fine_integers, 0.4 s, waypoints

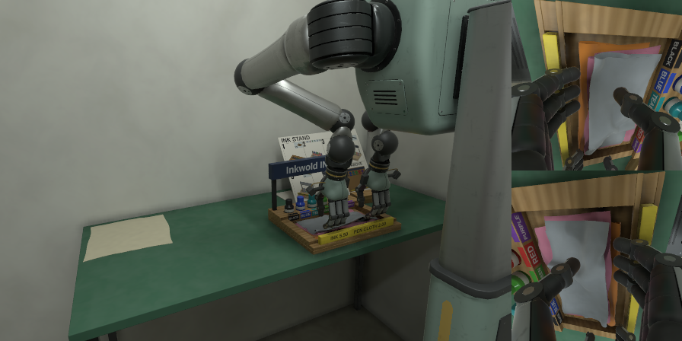R 327 -109 74, 22 1 -97, -97 0 -22, 40, tips 0 -30 145, 23 28 146, 0 28 147, -23 28 147. L 321 62 78, 24 0 -97, 97 -1 24, 40, tips 0 30 145, 23 -28 146, 0 -28 147, -23 -28 146. Base. Camera -440 644 490, 88 -40 -26, -42 -91 -3
32679,-10885,7416,-21027,20947,-2286,3980,0,-2962,14514,2303,2777,14643,0,2788,14668,-2303,2817,14671,32145,6212,7843,21082,20825,2537,3982,0,2961,14478,2303,-2772,14627,0,-2790,14653,-2303,-2772,14627,0,0,0

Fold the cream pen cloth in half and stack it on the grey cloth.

31108,-10709,8916,-21529,21447,-1431,3983,0,-3010,14492,2303,2770,14655,0,2781,14650,-2303,2747,14691,31503,6729,9243,21594,21338,1640,4052,0,3005,14507,2303,-2745,14611,0,-2833,14638,-2303,-2783,14621,3,0,-4
